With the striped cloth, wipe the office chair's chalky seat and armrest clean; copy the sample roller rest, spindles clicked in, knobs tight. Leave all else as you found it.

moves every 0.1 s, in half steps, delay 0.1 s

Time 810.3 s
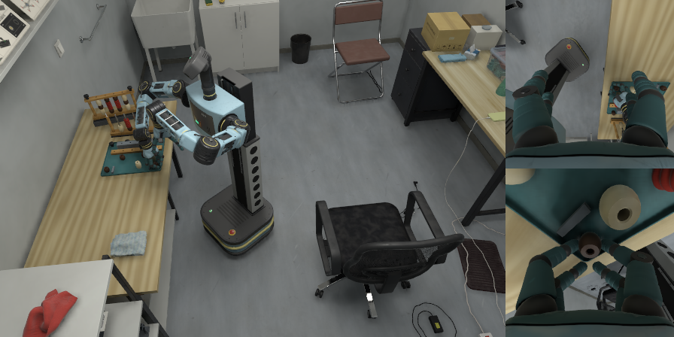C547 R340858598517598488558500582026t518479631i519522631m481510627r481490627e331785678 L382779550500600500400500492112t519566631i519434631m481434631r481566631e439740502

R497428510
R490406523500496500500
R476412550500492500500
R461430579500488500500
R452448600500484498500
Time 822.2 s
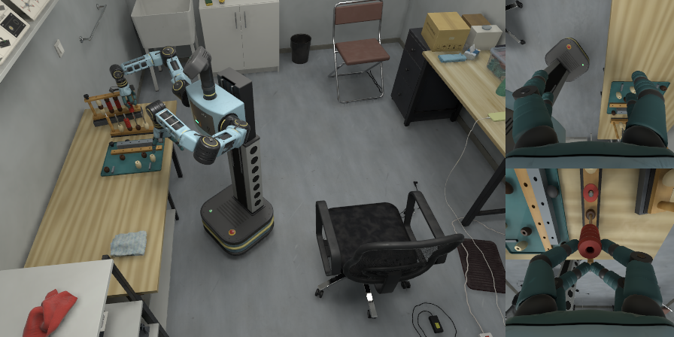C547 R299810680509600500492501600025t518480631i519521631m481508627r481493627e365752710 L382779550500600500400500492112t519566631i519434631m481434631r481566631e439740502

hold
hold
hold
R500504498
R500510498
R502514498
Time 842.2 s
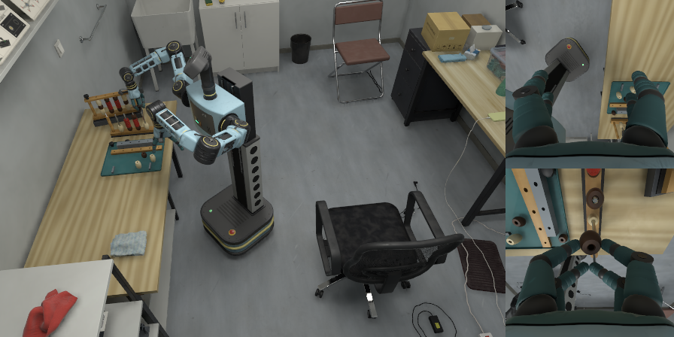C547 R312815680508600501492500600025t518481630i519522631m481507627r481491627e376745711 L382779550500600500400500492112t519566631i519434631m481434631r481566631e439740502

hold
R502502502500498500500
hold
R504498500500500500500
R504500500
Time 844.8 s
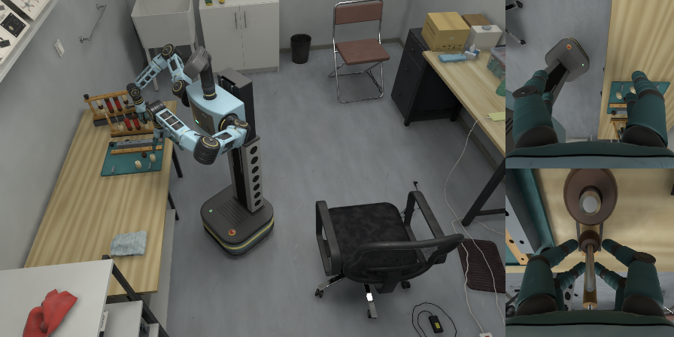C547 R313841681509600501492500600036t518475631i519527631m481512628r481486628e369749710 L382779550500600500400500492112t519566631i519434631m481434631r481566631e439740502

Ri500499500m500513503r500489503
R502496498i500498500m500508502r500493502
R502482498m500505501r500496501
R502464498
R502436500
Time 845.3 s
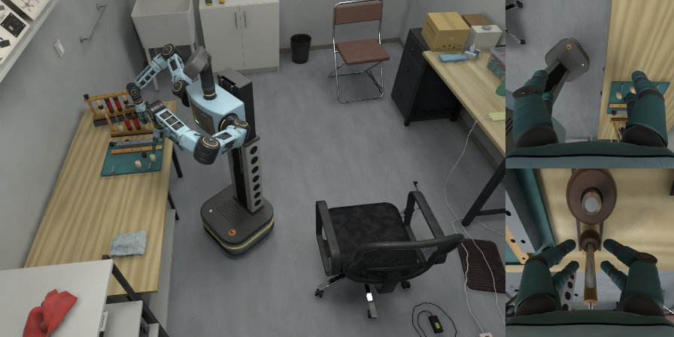C547 R313838681509600501492500600037t518473631i519527631m481526631r481474631e370748710 L382779550500600500400500492112t519566631i519434631m481434631r481566631e439740502

R504412500
R504392496
R507388489e530490504
R513410461500500500500
R522444430500500502500
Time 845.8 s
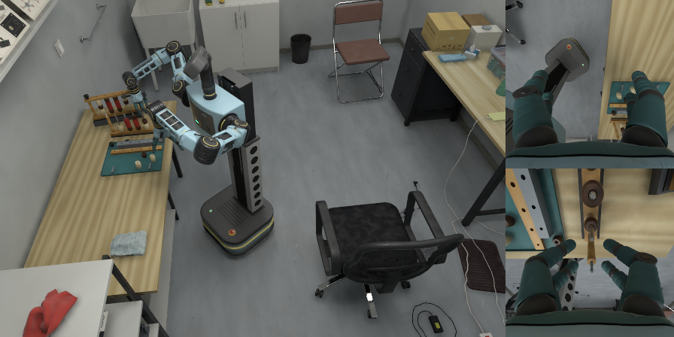C547 R313817679508600501492500600037t518473631i519526631m481526631r481474631e376745711 L382779550500600500400500492112t519566631i519434631m481434631r481566631e439740502

R528486406500500502500
R531518394500500502500
R531536390498500504500
R533542388
R533544388498500504500
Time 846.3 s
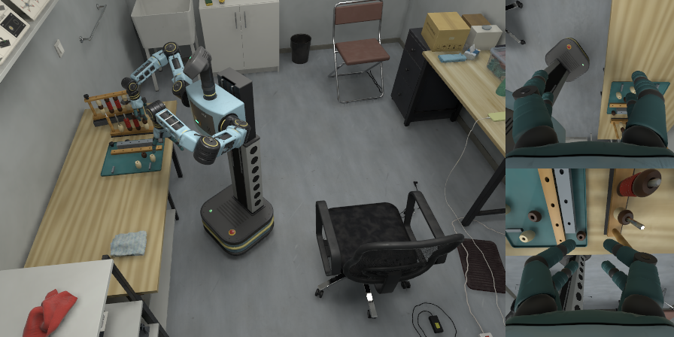C547 R319820656505600501492499600037t518473631i519526631m481526631r481474631e368747709 L382779550500600500400500492112t519566631i519434631m481434631r481566631e439740502

R533544388498500504500
R533544388498500504500
R533544390498500504500
R533544390498500504500
R531544390498500506500
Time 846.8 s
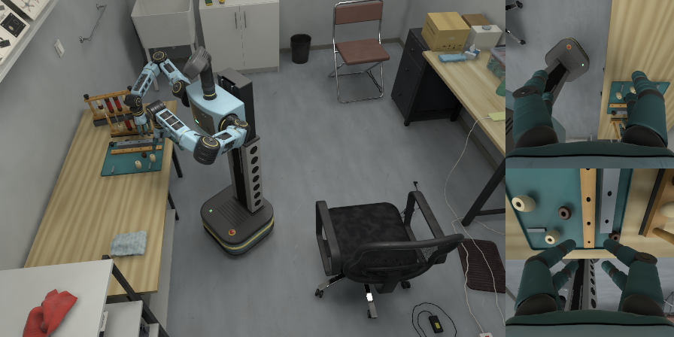C547 R325830632503600501492499600037t518473631i519526631m481526631r481474631e349758702 L382779550500600500400500492112t519566631i519434631m481434631r481566631e439740502

R531544390498500506500
R531546396
R524548424498500504500
R516550457
R509534485
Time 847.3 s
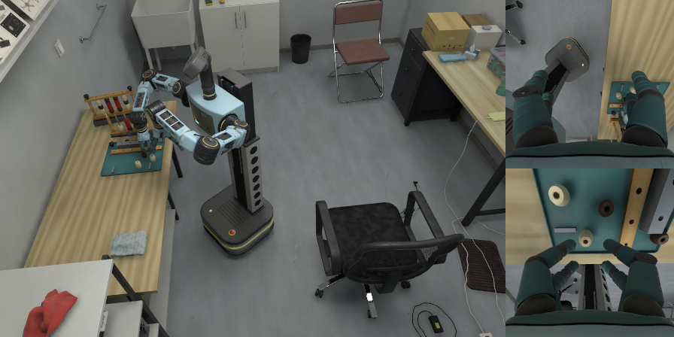C547 R330842612500600501492499600037t518473631i519526631m481526631r481474631e336777688 L382779550500600500400500492112t519566631i519434631m481434631r481566631e439740502

R504516496
hold
R502500500
hold
hold
hold
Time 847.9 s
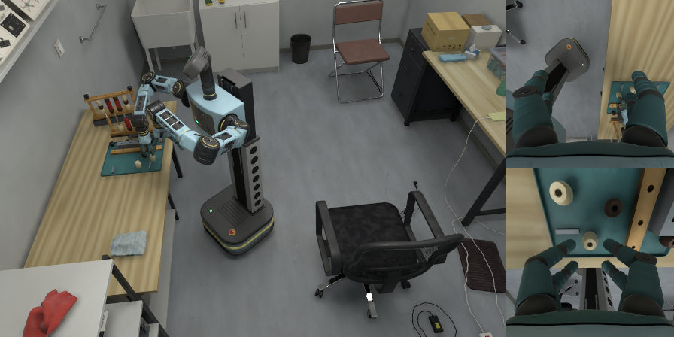C547 R330843612500600500492500600037t518473631i519526631m481526631r481474631e336778688 L382779550500600500400500492112t519566631i519434631m481434631r481566631e439740502

R502506500t500505500i500495500m500496500r500505500
R502512500
R502518500t500505500m500496500r500505500
R502522500t500503500i500496500m500496500r500503500
R502536500t500503499i500496499m500496499r500504499
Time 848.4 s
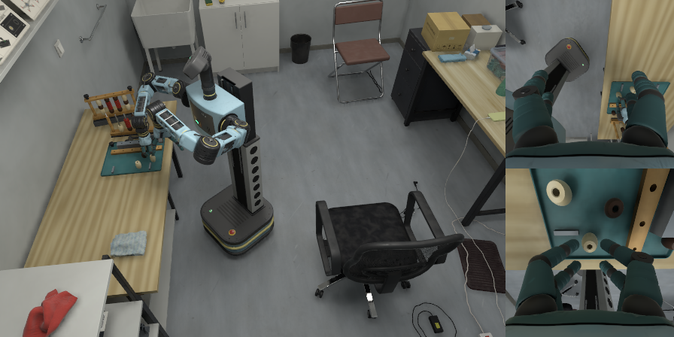C547 R330846612500600500492500600026t518479631i519521631m481522631r481479631e336779687 L382779550500600500400500492112t519566631i519434631m481434631r481566631e439740502

R502550500t500501500i500498500m500498500r500501500
R504550500t500503499i500496499m500496499r500505499
R504538500t500499500i500501500m500501500r500499500
R504522500t500503499i500496499m500496499r500505499
Rt500499501i500501501m500501501r500498501e496496498
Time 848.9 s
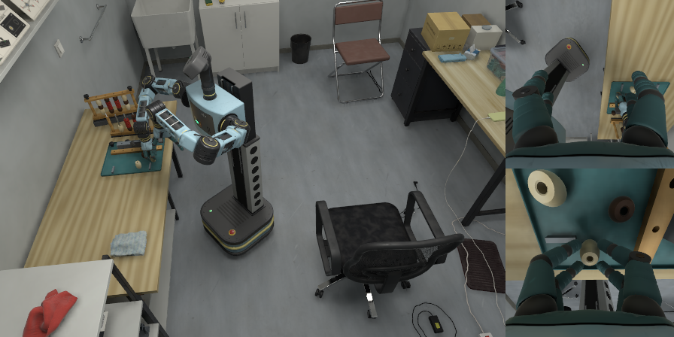C547 R330855612500600500492500600021t518481630i519519630m481519630r481482630e336782686 L382779550500600500400500492112t519566631i519434631m481434631r481566631e439740502

hold
hold
R502498500
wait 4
R500500498
hold
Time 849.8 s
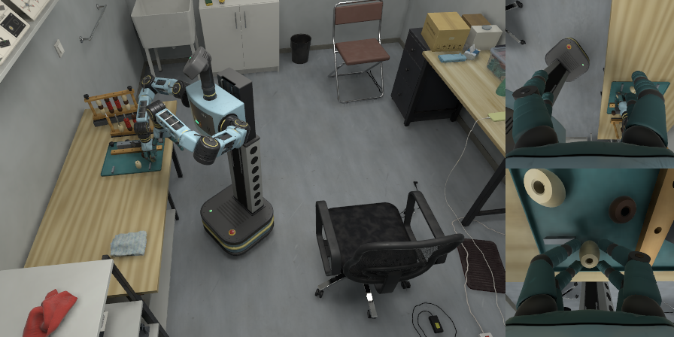C547 R330855612500600500492500600023t518480631i519519631m481520631r481481631e335781686 L382779550500600500400500492112t519566631i519434631m481434631r481566631e439740502

hold
R502498500
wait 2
Rt500506500i500495500m500495500r500506500
hold
Rt500506500i500495500m500495500r500506500
Rt500506500i500495500m500495500r500506500
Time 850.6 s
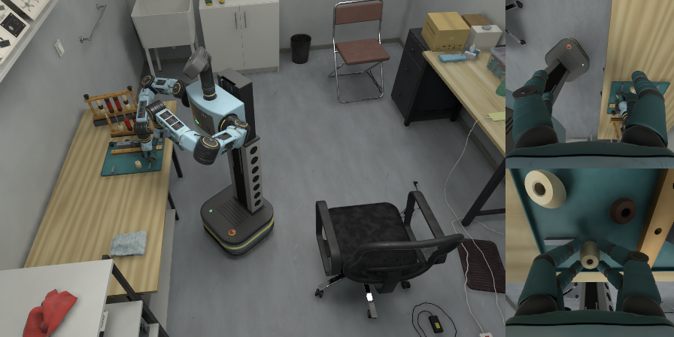C547 R330855612500600500492500600014t518485631i519515631m481516631r481485631e335781686 L382779550500600500400500492112t519566631i519434631m481434631r481566631e439740502

Rt500506500i500495500m500495500r500506500
Rt500506500i500495500m500495500r500506500
Rt500502499i500498499m500498499r500502499
Rt500504498i500493497m500494497r500507497
Rt500507496i500488494m500489495r500512494
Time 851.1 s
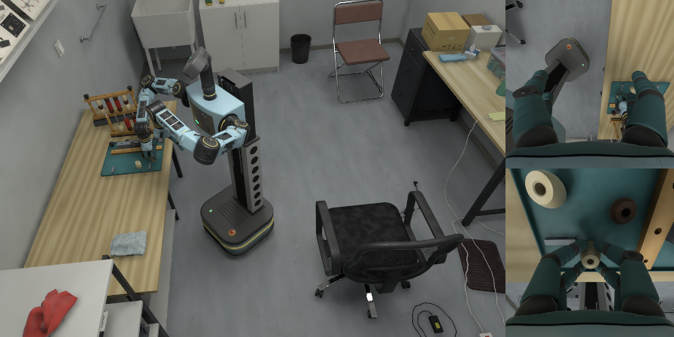C547 R330855612500600500492500600006t519490632i519513632m481513632r481489632e335781686 L382779550500600500400500492112t519566631i519434631m481434631r481566631e439740502

Rt500508496i500486494m500486494r500514493
R504488500r500513494
R504470500m500488495
R497448514
R489430541
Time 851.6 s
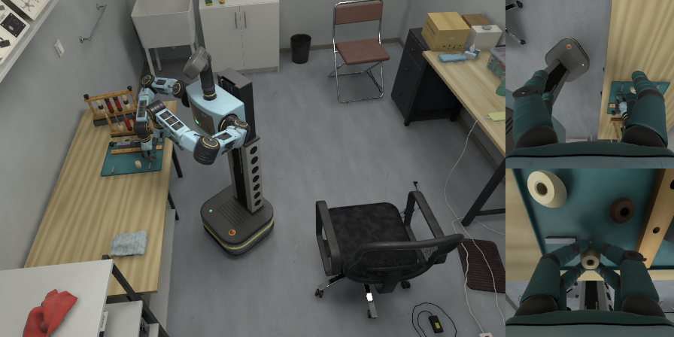C547 R330853612500600500492500600002t519492630i519510630m481511630r481491631e335779687 L382779550500600500400500492112t519566631i519434631m481434631r481566631e439740502

R478424570
R472428594
R467434608
R467436612
R465436611
